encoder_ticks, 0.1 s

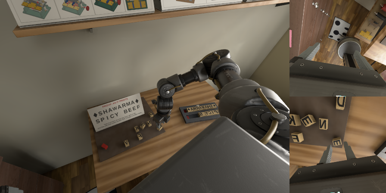R joints 75 54 -111 114 -62 -22 -44, 385 -354 65, 0 0 -100, 19 -98 0, 38. L joints -59 141 26 128 -42 -5 163, 399 346 203, 0 0 -100, 0 -100 0, 110. Torso joints 849. Base. Head -35 47. Camera 116 -45 744, 56 -39 -73, -57 -82 0
2897,2657,782,3348,1341,1800,1549,38,1374,3647,2342,3505,1570,1996,3902,110,849,0,0,2048,1651,2584

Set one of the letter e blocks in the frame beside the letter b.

2885,2653,783,3333,1355,1801,1532,38,1374,3647,2342,3506,1570,1996,3902,110,849,0,0,2048,1651,2584
